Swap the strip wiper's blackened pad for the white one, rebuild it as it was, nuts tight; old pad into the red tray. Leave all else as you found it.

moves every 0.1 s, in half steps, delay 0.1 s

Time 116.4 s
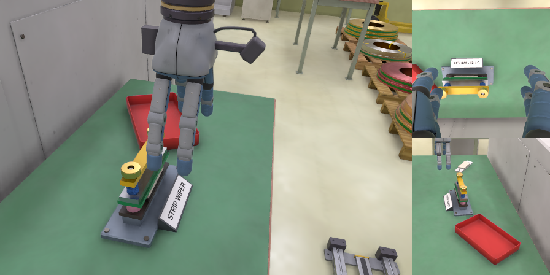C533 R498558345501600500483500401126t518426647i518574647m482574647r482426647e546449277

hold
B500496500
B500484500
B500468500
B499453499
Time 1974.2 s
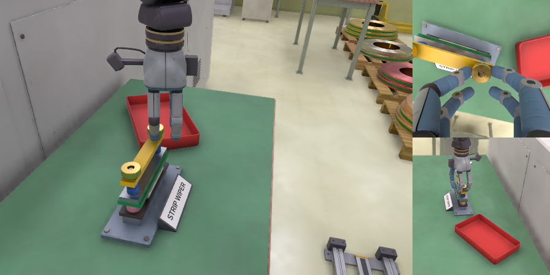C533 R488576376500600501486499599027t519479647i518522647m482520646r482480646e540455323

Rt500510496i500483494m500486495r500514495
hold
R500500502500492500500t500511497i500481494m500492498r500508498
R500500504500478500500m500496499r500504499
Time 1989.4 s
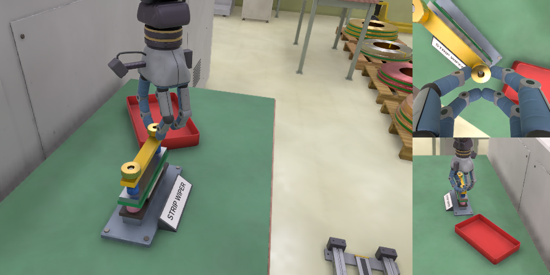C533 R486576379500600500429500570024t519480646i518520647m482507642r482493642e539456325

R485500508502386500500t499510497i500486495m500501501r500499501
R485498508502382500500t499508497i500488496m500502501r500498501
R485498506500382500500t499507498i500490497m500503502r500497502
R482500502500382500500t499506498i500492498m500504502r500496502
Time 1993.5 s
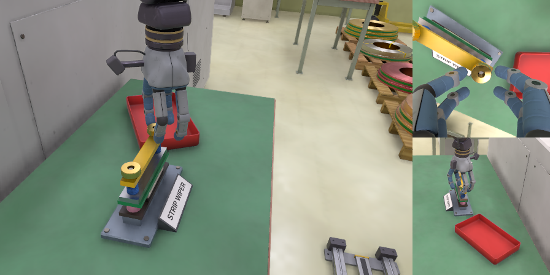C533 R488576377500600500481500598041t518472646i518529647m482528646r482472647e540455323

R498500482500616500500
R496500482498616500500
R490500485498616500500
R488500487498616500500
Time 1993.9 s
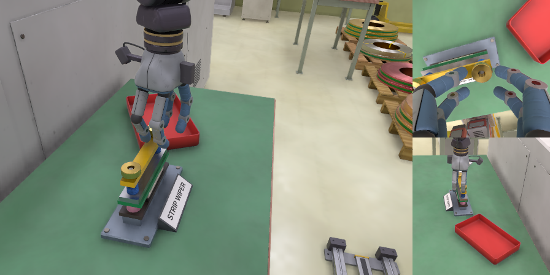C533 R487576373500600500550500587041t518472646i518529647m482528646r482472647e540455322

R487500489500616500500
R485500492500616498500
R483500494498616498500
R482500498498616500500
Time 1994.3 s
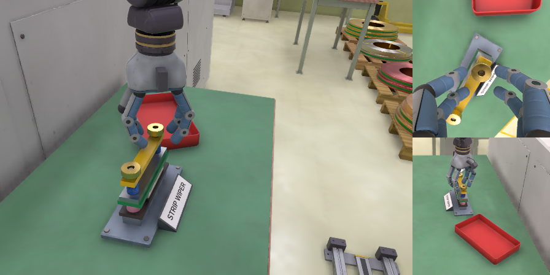C533 R484576371500600500599500513041t518472646i518529647m482528646r482472647e538455321

R484500502500616500500
R484500504500608500500
R491500505500570500500
R496500502500530500500
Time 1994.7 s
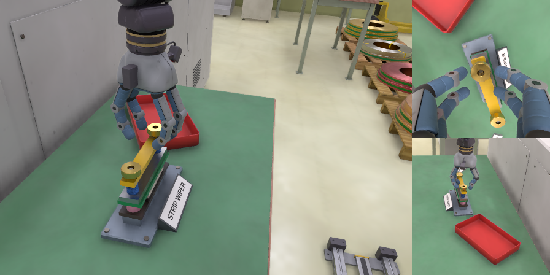C533 R481576372500600500585500447041t518472646i518529647m482528646r482472647e537456321

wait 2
Rt500501500i500497499m500499500r500502500
Rt500504500i500494499m500495500r500505500
Rt500508500i500494500
Rt500504500i500495500m500495500r500505500
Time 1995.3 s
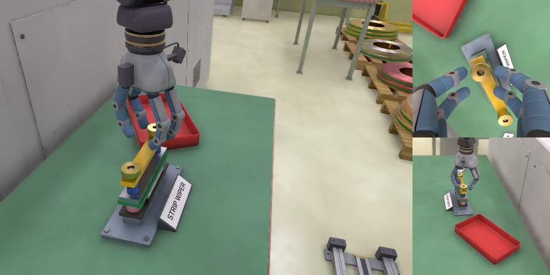C533 R481576372500600500583500444037t518473646i518526646m482527646r482474647e537456321

Rt500504500i500496500m500495500r500505500
Rt500499500i500495500m500495500r500505500
Rt500502499i500497499m500497499r500503499
Rt500506498i500491497m500493497r500508497
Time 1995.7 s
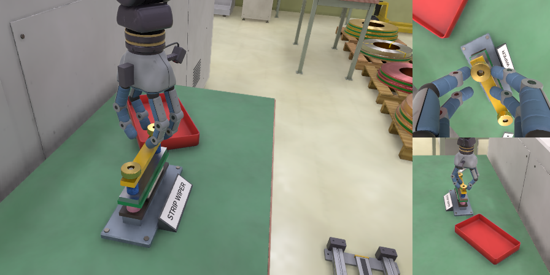C533 R481576372500600500583500444028t518477646i518521647m482520646r482481647e537456321

Rt500511497i500485494m500488495r500513495
Rt500511496i500484494m500488495r500513495
R500500500500498500500t500512497i500483495m500490497
R500500500500490500500r500505499
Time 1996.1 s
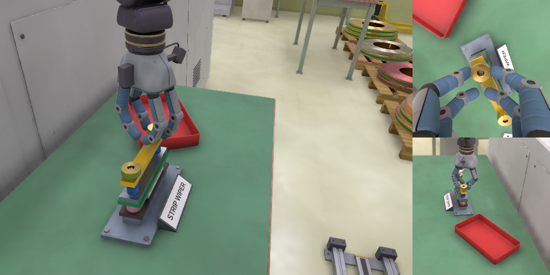C533 R481576372500600500583500445024t518479646i518520646m482509642r482493642e537456321

R502500498500478500500
R506500497500458500500i500482493
R510500497500438500500i500483494m500498499r500502499
R514500498500414500500t500509497i500486495m500500501r500500499
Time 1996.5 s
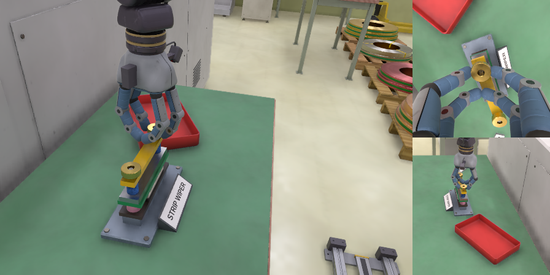C533 R482576372500600500593500463024t519480646i518520646m482507642r482494642e537456321

R516500498500394500500t499508497i500487496m500501501r500498500
R516500502500384500500t499508497i500488496m500502501r500497501
R516500502502382500500
R515500510502382502500
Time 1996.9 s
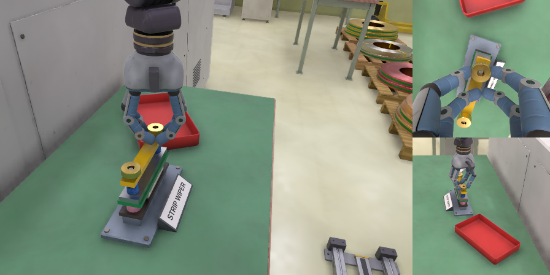C533 R485576372500600500594500534025t519480646i518521647m482508643r482492642e539455321

R514500513500380500500t499509497i500485495m500499499r500502500
R510500515500380500500i500483494m500497499r500503499
R508500515500380500500t499510497r500504499
R506500515500382500500
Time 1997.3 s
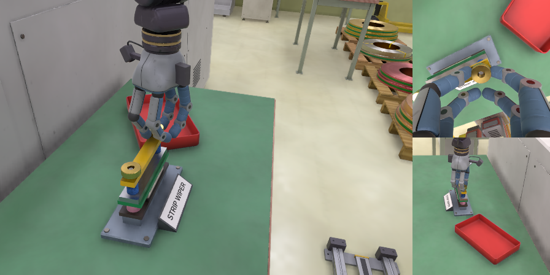C533 R487576374500600500538500592024t519480646i518520646m482508642r482493643e540455322

R498500518502380500500t500509497i501485495r500501500
R498500516502380500500i501486495m500501500r500499500
R494500517500380502500t500507497i501488496m500502500r500498500
R491500513500382500500t499507498i501489497m500503501r500497501
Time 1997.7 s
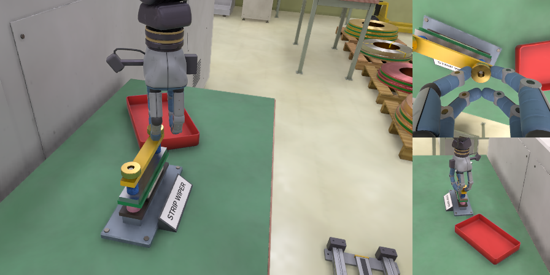C533 R487576378500600500458500591024t519480646i518520646m482508643r482493643e539456324

R491500513502382500500t499506498i501490497
R485500508502380500500t499509497i501485495m500499499r500501499
R483500508502380500500i501484495m500497499r500503499
R482500504500380500500t499508498i501486496m500499500r500501500
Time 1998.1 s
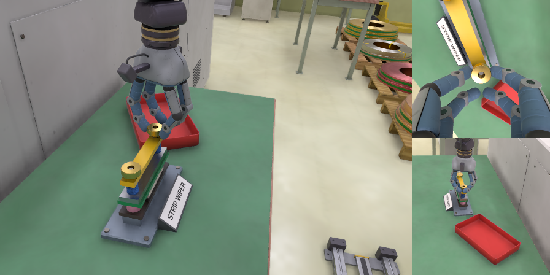C533 R485576380500600500405500531024t519480646i518520647m482509643r482491643e538457325

R482498500500382500500t499509497i501486495m500499500r500501500
R482498498502382502500t499510497i501486495m500499500r500501500
R483500492502380500500t499509497i501488496m500501500r500500499
R485500490502380502500t499508497i501489496r500498500
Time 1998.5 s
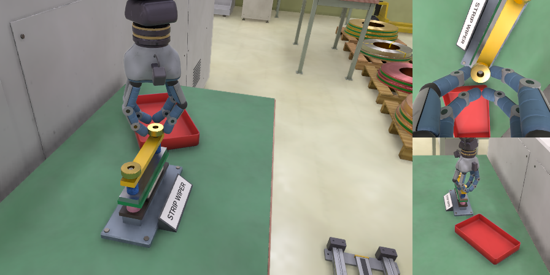C533 R481576379500600500413500451024t519479647i518519646m482508643r482492643e536458325

R486500487500380500500i501491497m500503501r500497501
R492498483500382500500i501491497
R492500483502382500500t500510497i501487496m500499500r500502500
R500500482502382502500t500512496i501485495m500495498r500505498
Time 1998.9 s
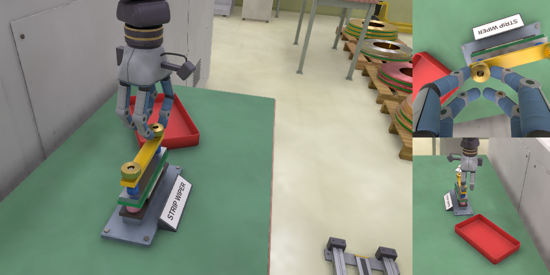C533 R479576377500600500468500405024t518479647i518519646m482510643r482490643e535458325

R500500482500384502500i501484494
R502500486500404500500i502485495
R505500489500428500500t499511496i502486495m500499500r500501500
R505500495500460500500t499510496i502487495m500501500r500499500
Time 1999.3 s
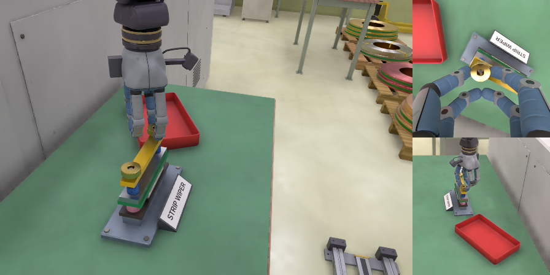C533 R479576374500600500542500409024t519479647i518520646m482507642r482493642e536457323

R504500500500484500500t499510497i502488496
R500500500t499509497i502489497
Rt499510497i502488496
Rt500508497i501490497
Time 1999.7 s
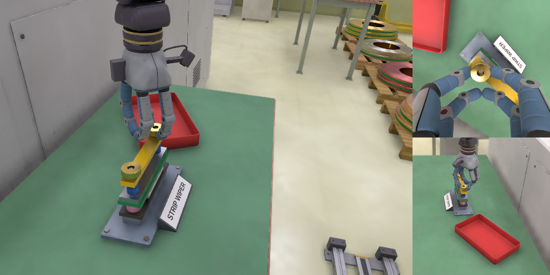C533 R480576373500600500558500418024t518479647i518520646m482508642r482492642e536457322

R500500500500506500500t500503499i501496499
R498500502500514500500t500499500i500500499
R498500504500528500500i500501500m500501500r500499500
R497500506500544500500t500499500i500501500m500502500r500498500
R497500510500572500500t500499500i500501500
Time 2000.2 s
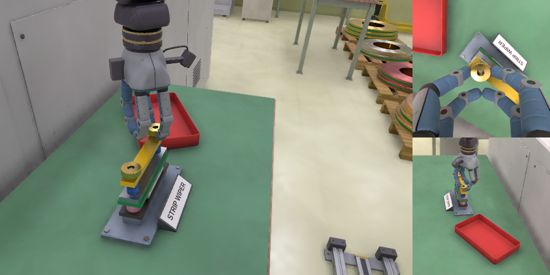C533 R479576374500600500549500413027t519478647i518521646m482508642r482492642e536457323

R498500514500596500500t500497500i500503500m500504501r500496501
R500500516498610500500t500493500i500506500m500511502r500489502
R502500516498612500500t500494500i500506500m500515503r500485503
R506500515498612500500t500497500m500514503r500486503
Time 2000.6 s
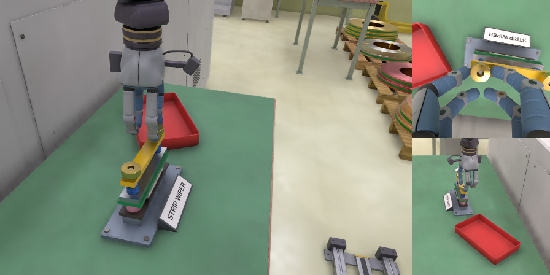C533 R479576377500600500481500402036t519473647i518525647m482515643r482486643e535458324

R508500515500612498500r500490502
R512500513498614498500t500501500m500505502
R513502511498614500500m500503501r500497501
R517500508500614500500r500498501
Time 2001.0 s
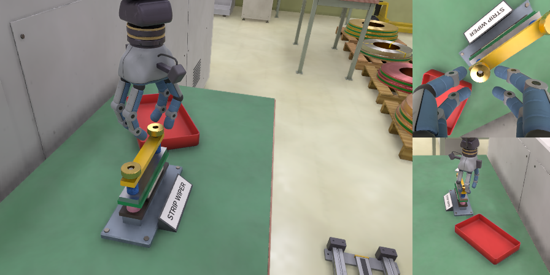C533 R481576379500600500417500445041t519471647i518528647m482527646r482474646e536458326

R517500504500612500500
R516500500500612500500
R516500498498612500500
R515500494498612500500
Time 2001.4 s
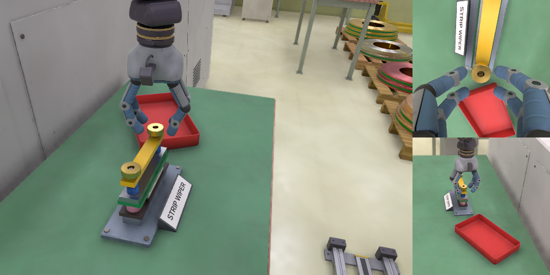C533 R484576380500600500402500520040t519472647i518528647m482528647r482472647e538457325

R515500492498614500500
R513500488500614498500
R511500487500606498500
R505500489500568500500
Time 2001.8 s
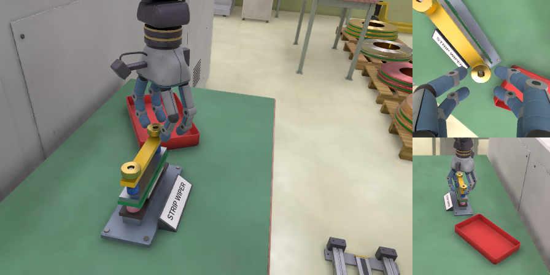C533 R487576378500600500445500584040t519472647i518528647m482528647r482472647e540456324

R502500496500528500500
hold
hold
Rt500502500i500498500m500498500r500502500
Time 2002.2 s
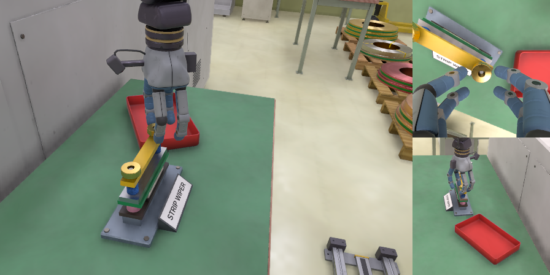C533 R487576377500600500464500593040t519472647i518528647m482528647r482472647e540456323

Rt500506500i500495500m500495500r500505500
Rr500505500
Rt500506500i500495500m500495500r500505500
Rt500506500i500495500m500495500r500505500
Rt500504500i500495500m500495500r500505500
